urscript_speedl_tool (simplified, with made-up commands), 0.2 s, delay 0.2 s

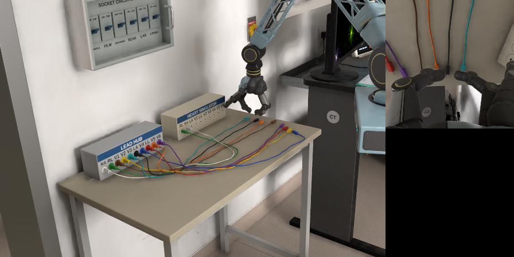R 218 752 1954, -1 99 10, -74 -8 67, 19, tips 0 -22 158, 30 124 157, 0 20 160, -30 125 157. Base. Camera 799, -2 38 92, 100 6 0

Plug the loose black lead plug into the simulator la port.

speedl(in_tool([0.012, -0.007, 0.064, 0.00, 0.00, 0.00]), a=5)
rq_move(222)
set_thumb([0.000, 0.000, 0.000])
set_index([0.000, 0.000, 0.000])
set_middle([0.000, 0.000, 0.000])
set_ring([0.000, 0.000, 0.000])
set_base([0.000, 0.000, 0.00])
